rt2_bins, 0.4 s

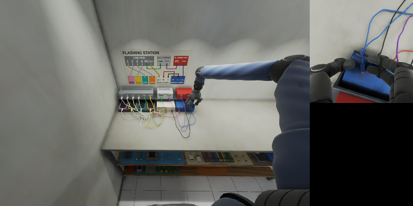R 840 -496 76, 1 0 -100, -17 99 0, 29, tips 0 -27 158, 15 25 161, -15 25 160. Base. Camera 142 -21 766, 75 -11 -65, -15 -99 0

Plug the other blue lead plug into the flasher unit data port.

0 125 131 126 127 129 150 218 128 131 128 128 126 127 128 125 128 128 128 128
